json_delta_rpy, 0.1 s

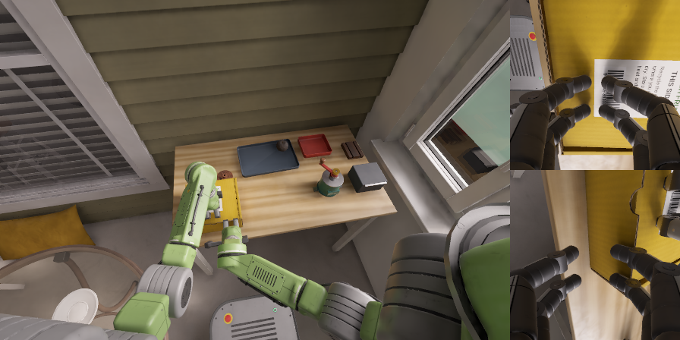R 406 31 68, 58 1 -82, 82 1 58, 33, tips 18 -24 147, 18 25 147, -18 25 147, -18 -24 147. L 489 96 101, 1 0 -100, 100 1 1, 10, tips 18 14 146, 18 -12 146, -18 -12 146, -18 12 146. Base. Camera 102 -11 912, 56 -9 -82, -15 -99 0

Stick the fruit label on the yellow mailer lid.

{"right": {"position": {"x": -8.0, "y": 0.0, "z": 9.8}, "grip": 0.28}, "left": {"position": {"x": 0.4, "y": 3.0, "z": 10.1}, "grip": 0.17, "thumb": {"thumb_x": 0.0, "thumb_y": 4.3, "thumb_z": 0.4}, "index": {"index_x": 0.0, "index_y": -4.3, "index_z": 0.3}, "middle": {"middle_x": 0.0, "middle_y": -3.8, "middle_z": 0.3}, "ring": {"ring_x": 0.0, "ring_y": 4.4, "ring_z": 0.3}}}
